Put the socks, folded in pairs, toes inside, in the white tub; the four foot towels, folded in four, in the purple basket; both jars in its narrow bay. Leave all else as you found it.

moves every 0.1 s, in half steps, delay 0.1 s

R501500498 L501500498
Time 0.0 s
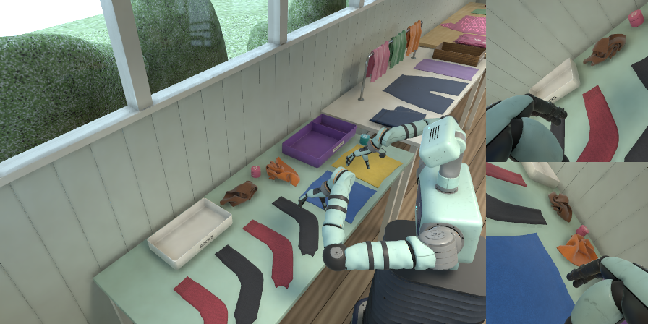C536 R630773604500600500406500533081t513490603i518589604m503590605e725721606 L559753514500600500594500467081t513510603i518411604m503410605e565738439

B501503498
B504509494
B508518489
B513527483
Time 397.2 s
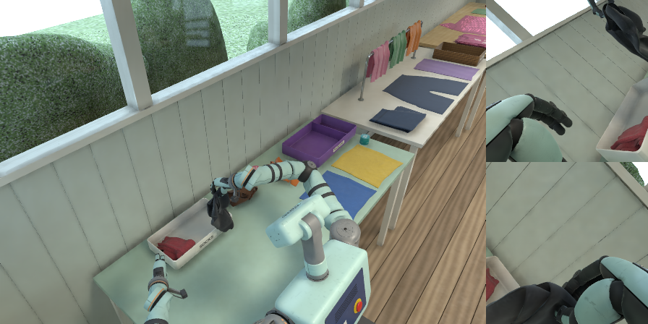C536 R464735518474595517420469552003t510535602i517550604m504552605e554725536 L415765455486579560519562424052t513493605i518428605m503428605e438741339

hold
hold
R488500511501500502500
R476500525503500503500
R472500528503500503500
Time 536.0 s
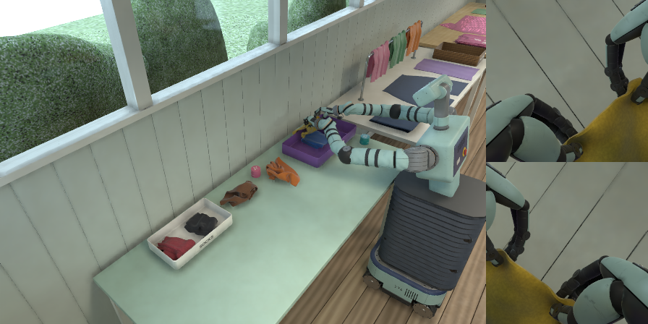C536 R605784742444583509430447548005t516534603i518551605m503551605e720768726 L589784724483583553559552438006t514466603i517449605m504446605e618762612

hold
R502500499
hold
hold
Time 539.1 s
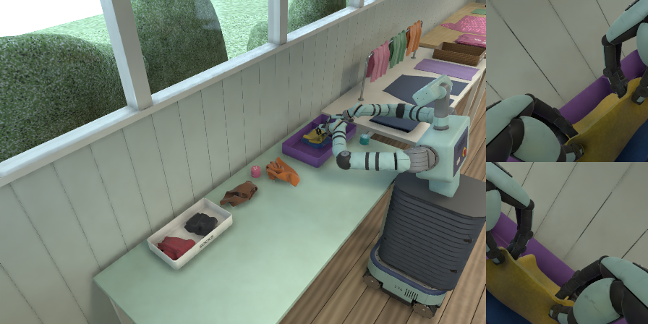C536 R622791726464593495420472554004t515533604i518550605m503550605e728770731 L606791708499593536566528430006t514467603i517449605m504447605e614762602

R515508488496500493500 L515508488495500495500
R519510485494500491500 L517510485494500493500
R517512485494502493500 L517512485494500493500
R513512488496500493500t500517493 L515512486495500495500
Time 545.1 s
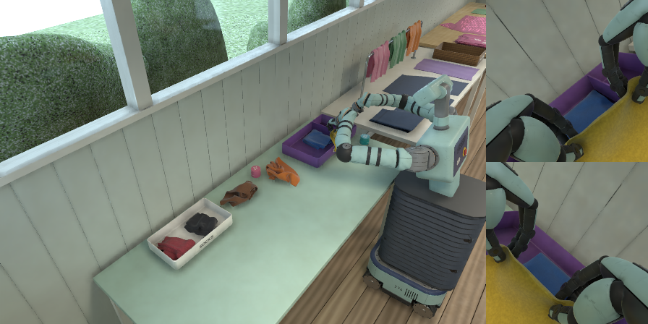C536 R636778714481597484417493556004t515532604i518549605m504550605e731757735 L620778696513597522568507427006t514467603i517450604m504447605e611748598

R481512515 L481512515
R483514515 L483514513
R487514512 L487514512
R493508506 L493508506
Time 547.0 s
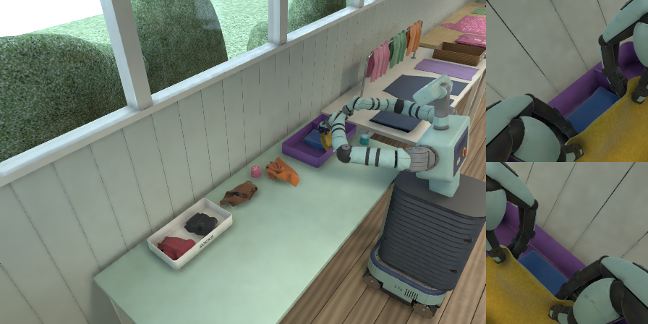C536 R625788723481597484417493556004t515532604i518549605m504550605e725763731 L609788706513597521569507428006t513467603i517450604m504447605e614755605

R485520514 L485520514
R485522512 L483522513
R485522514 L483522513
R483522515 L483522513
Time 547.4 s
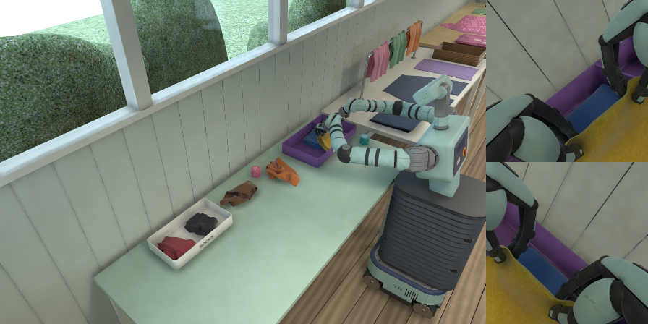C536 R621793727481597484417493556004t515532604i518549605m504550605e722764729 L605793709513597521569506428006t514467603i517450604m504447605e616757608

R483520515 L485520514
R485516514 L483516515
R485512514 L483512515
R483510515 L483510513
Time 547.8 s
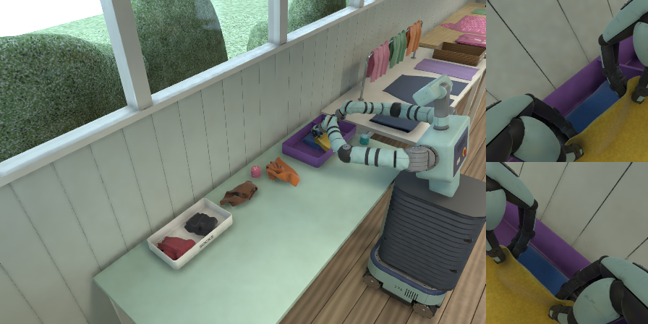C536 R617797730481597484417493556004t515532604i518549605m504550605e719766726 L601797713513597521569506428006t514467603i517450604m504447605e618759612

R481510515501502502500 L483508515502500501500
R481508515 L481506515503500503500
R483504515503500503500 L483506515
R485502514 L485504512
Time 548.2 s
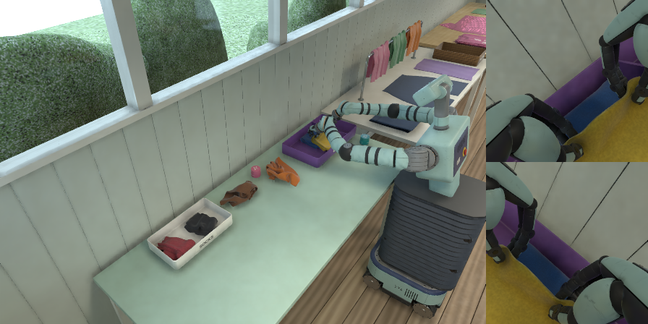C536 R613799734480597484418493556004t515532604i518549605m504550605e715766723 L597799716513597522569508428006t514467603i517450604m504447605e620760616

R491502506 L492502508502500501500
R498500501
L501500498
hold
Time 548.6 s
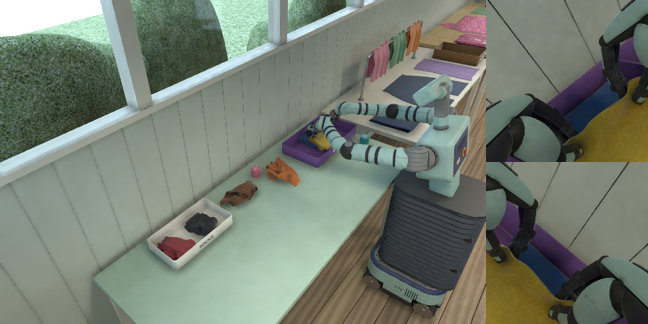C536 R610800736479597485418491556004t515532604i518549605m504550605e712765722 L594800718512597523568509428006t514467603i517450604m504447605e622760619

R502500499
R497506503 L497506503
R493510506 L491512506
R492510508 L491510506
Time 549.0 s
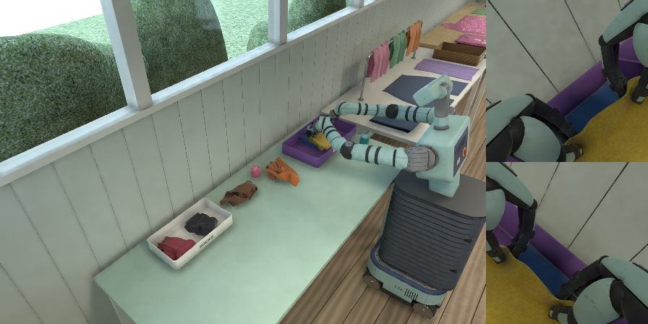C536 R610801737479597485418491556004t515532604i518549605m504550605e712765721 L594801719512597523568509428006t514467603i517449605m504447605e623760619

R492508508 L491506506
R493504506 L493504506
R495500503 L495502503
R497500503t499512495i499492497m500496498 L497500503t500491497i500508498m500505498
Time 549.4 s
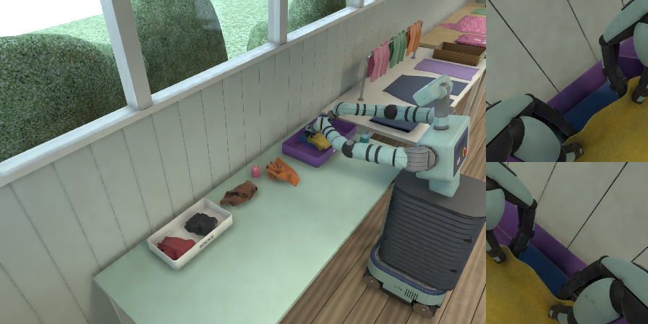C536 R608802738479597485418491556004t515532604i518549605m504550605e709765719 L592802720512597523568509428006t514466603i517449605m504447605e625760623

R497500505t498502499i499498499m499500500 L497500503t499501500i500501500m500501499
R497500503t497491500i500507500m499506500 L495500503t499511501i500495500m500497500
R497500503t497495500i500503500m500502500 L495500503t498508501i500497500m500499500
R495498503t497489500i500508500m500507500 L497500503t498514501i500491500m500494500
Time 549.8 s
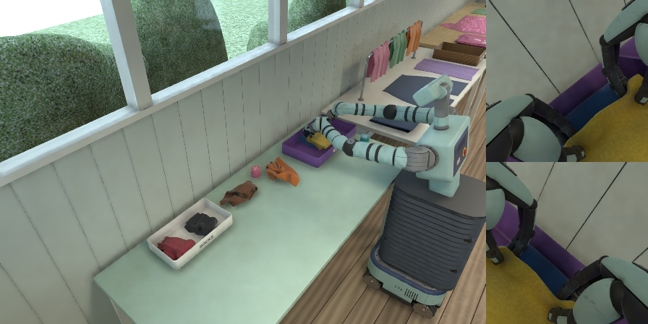C536 R607802739479597485418491556009t515530604i518551605m503552605e707764717 L590802722512597523568509428010t514470604i518448605m503446605e627760625

R495498503t498493500i500503500m500503500 L497498503t498509501i500497501m500498500
R497498505501500502500t498488500i500507500m500507500 L495496503501500502500t499514500i500493500m500493500
R497496503t499493500i500502500m500502500 L497496505t500508500i500499500m500498500
R497494503502500501500t499489499i500507500m500507500 L499496502501500502500t500511499i500494500m500493500
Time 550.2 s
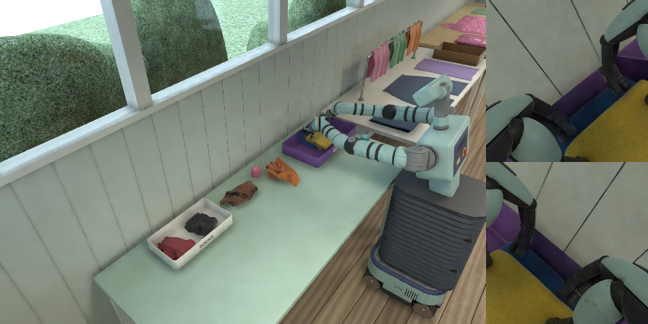C536 R605802741479596485418491556028t512518604i518559605m503559605e705763716 L589802723512597523568509428031t512484605i518440605m503440605e629759628

R499492502502500501500t500493500i500506500m500506500 L498494501502500501500t500509499i500495500
R502488499503500503500t501498500 L499488498503500503500
R504482499 L501480496503500503500
R504474499501500504500 L501472496503500503500t500497501
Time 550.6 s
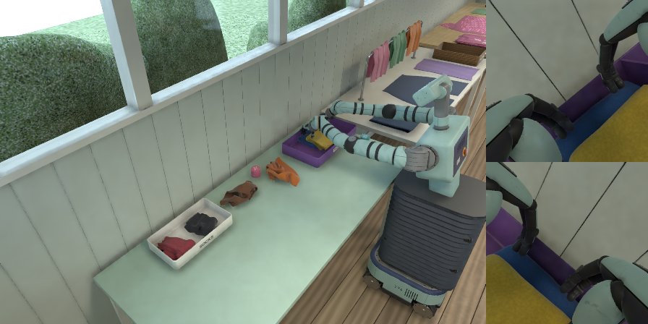C536 R604800742477596486418489556041t512511604i518565605m503565605e705762716 L588800724510596524568511428046t512493604i518435605m503435605e629758628

R504466501t501502500 L500466494t500494501
R507462502502500501500 L500464494502500501500t500494501
R506462500 L500462492t500498500i500501500m500501500
R510462499501500502500 L501460489t501494499i500504499m500502499
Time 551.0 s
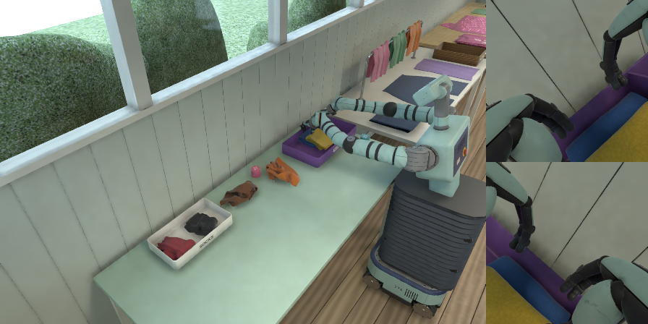C536 R605792742476596488418487556039t513513604i518565605m503565605e707760718 L588792723508596526568514428041t512489605i518435605m503435605e626756625

R516460500t500499500i500501500m500501500 L502460485t500499500i500499500m500499500
R524460496 L508460477e476482473
R531460494499500498500t500498500i500502500m500502500 L512460468t500503500i500496500m500497500
R541458489 L515458461499500498500t500502500m500498500
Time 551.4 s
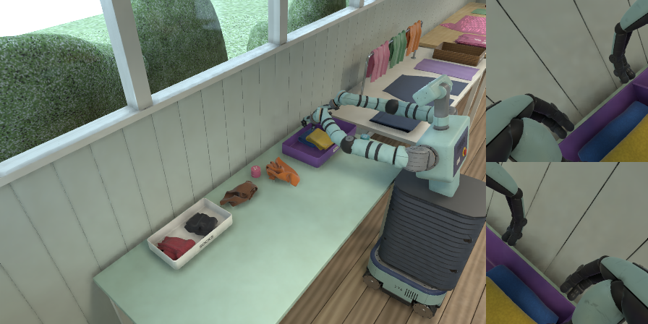C536 R609783742475596488418486556041t513513604i518566605m503566605e710758722 L588783719508596526568514428040t513487604i518435605m503434605e622752621

R546454488498500499500t500498500i500502500m500502500e540484533 L519456454497500497500t500502500i500497500m500498500
R555454488497500497500 L522454449t500502500
R560454484497498495500t500497500i500502500m500503500 L525452444497500497500t500503500i500497500m500498500
R564452483495498495500i500502500m500502500 L526452440497500495500m500498500
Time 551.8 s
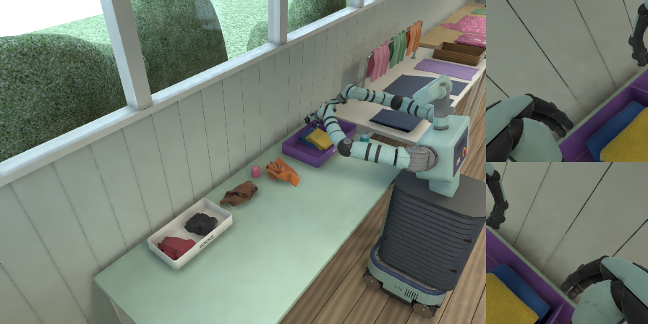C536 R620773739477596487418488556044t513511604i518568605m503568605e719755729 L592773709509596525568513428045t512489604i518432605m503432605e615749610

R562452484495500495500 L526454442495502495500i500499500
R539470490 L517470462
hold
hold
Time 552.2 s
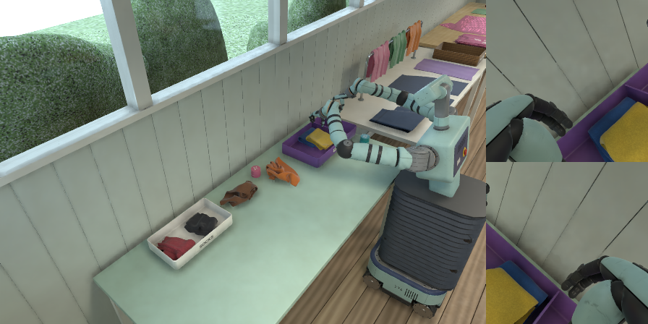C536 R630765737479597485418491556048t513509604i518570605m503570605e728751734 L597765699511597523568510428048t512491604i518430605m503431605e612744600

R501502498
hold
hold
hold
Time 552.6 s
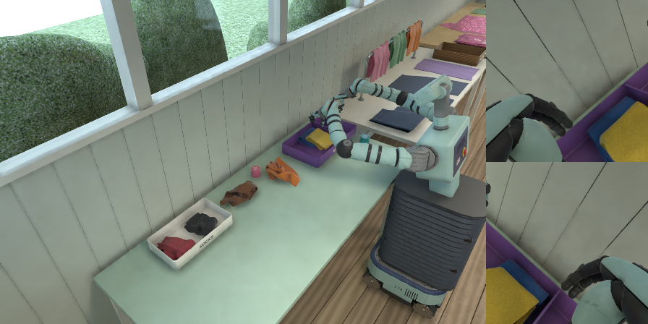C536 R630765737479597485418491556048t513509604i518570605m503570605e728751734 L596765699512597523568509427048t512491604i518430605m503431605e612744600

R500500500 B499505500
B498514500
B497523500
B496532500
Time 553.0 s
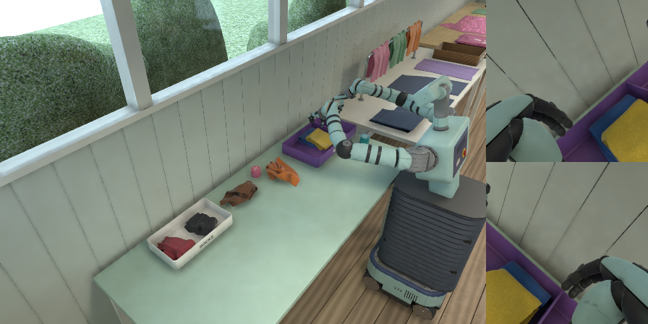C536 R628765734479596484418491556048t513509604i518570605m503570605e726751732 L595766696511597522568509427048t512491604i518430605m503431605e610744597

B494540500
B493547500
B492553500
B492559500
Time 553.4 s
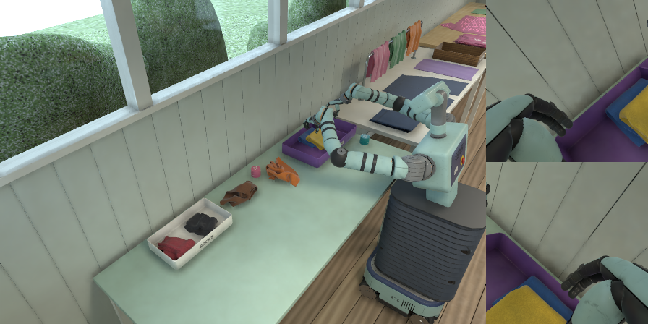C536 R617765717479596484418491556048t513509604i518570605m503570605e717751717 L584765680511597523568509427048t512491604i518430605m503431605e601744583

B491563500
B491565500
B491566500
B490566500
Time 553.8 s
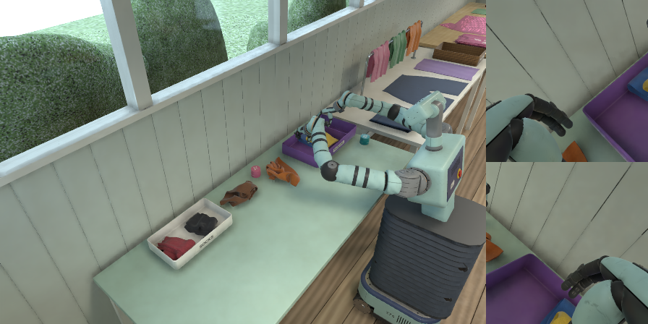C536 R604765696479597484418491556048t513509604i518570605m503570605e702751694 L570766659512597523568509427048t512491604i518430605m503431605e586744559

B490564500
B491560500
B492556500
B493551500
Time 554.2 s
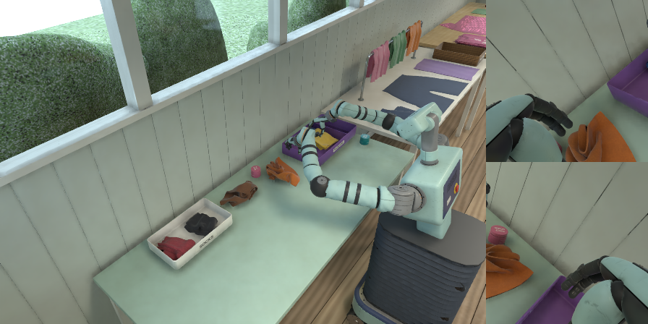C536 R586765669479597485418491556048t513509604i518570605m503570605e687751669 L553765631512597523568509427048t512491604i518430605m503431605e570744535

B494544500
B495536500
B496527500
B497518500
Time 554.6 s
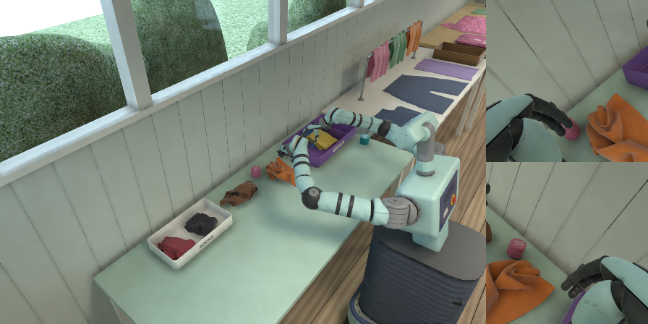C536 R576765653479597485418491556048t513509604i518570605m503570605e676751652 L543766615512597523568509427048t512491604i518430605m503431605e559744518

B499509500
hold
hold
hold
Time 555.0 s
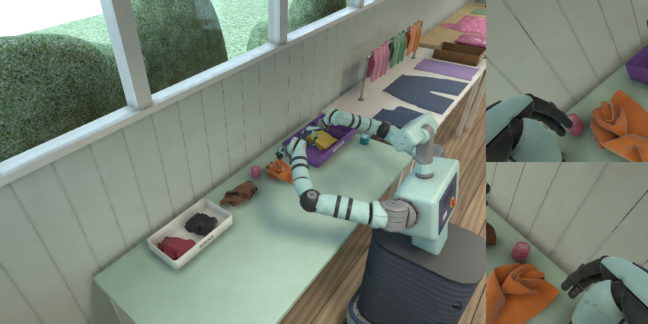C536 R574765650479597485418491556048t513509604i518570605m503570605e673751648 L541766613512597523568509427048t512491604i518430605m503431605e557744514

hold
hold
hold
hold
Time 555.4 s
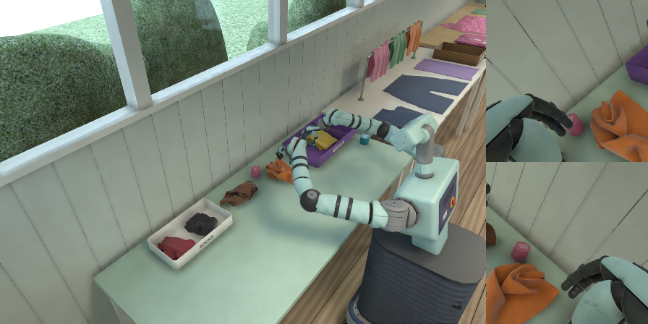C536 R575765650479597484418491556048t513509604i518570605m503570605e673751648 L541765613512597523568509427048t512491604i518430605m503431605e557744514

R483522482505506495500t500502500i500499500 L498502486497508503500
R466544464508510492500t500503500i500497500m500497500 L494504470495516505500
R460550457510510489500t500506500m500499500 L491508465496518507500
R463548460510510489500t500503500m500498500 L493508467494518508500
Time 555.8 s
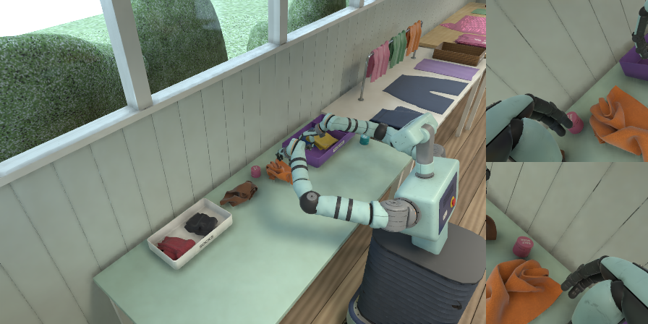C536 R571770647482598488420492559046t513510604i518569605m503569605e668752646 L541766610511597520563509423048t512491604i518430605m503431605e556745511

R466548465508510492500t500503500i500498500 L496508468494520508500
R471546468508510492500t500508500i500494500m500497500 L498508469496522507500
R476544471507510494500t500501500i500499500m500499500 L498508469496522507500
R479542475507508496500t500498500m500498500 L498510468495522505500
